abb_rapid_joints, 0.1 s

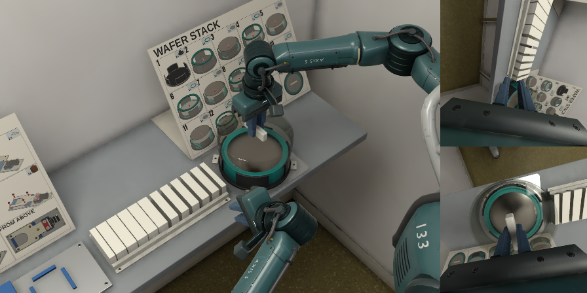R joints 96 27 -98 70 -84 86 -124, 570 -166 1008, 1 1 -100, 24 97 1, 13. L joints 58 31 -73 126 21 -88 -23, 466 43 996, 73 -19 -66, 64 -17 75, 18. Torso joints 429. Base. Camera 83 564 1920, 42 -52 -74, -79 -61 -2
T_ROB_R: MoveAbsJ [95.7,27.4,-97.8,70.2,-83.5,86.4,-123.6], vmax, fine, tool0;
T_ROB_R: g_MoveTo 13.4;
T_ROB_L: MoveAbsJ [57.8,31.0,-72.6,126.3,21.2,-88.2,-22.6], vmax, fine, tool0;
T_ROB_L: g_MoveTo 18.0;
Set_torso [429.1];
Set_base [0.0,0.0,0.0];

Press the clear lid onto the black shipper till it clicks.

T_ROB_R: MoveAbsJ [95.1,27.5,-97.9,70.6,-83.9,85.7,-123.4], vmax, fine, tool0;
T_ROB_R: g_MoveTo 0.0;
